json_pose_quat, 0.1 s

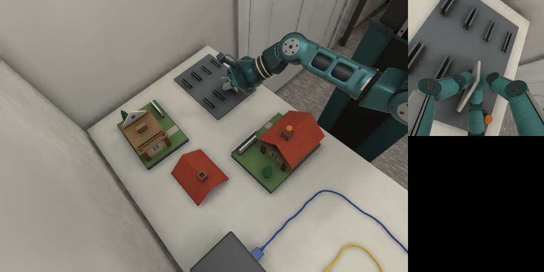R 202 -312 868, 7 -67 -74, -99 -11 0, 4, tips 0 -13 153, 7 4 153, -9 5 152. Base. Camera 493 116 1464, -17 -46 -87, -83 55 -13
{"arm": {"position": [0.202, -0.312, 0.868], "rotation": [0.240, 0.696, -0.621, 0.268], "gripper": 0.004, "thumb": [0.000, -0.013, 0.153], "index": [0.007, 0.004, 0.153], "middle": [-0.009, 0.005, 0.152]}, "base": [0.000, 0.000, 0.000]}

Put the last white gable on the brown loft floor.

{"arm": {"gripper": 0.000, "thumb": [0.000, 0.005, 0.143], "index": [-0.012, -0.007, 0.139], "middle": [0.011, -0.007, 0.138]}, "base": [0.000, 0.000, 0.001]}
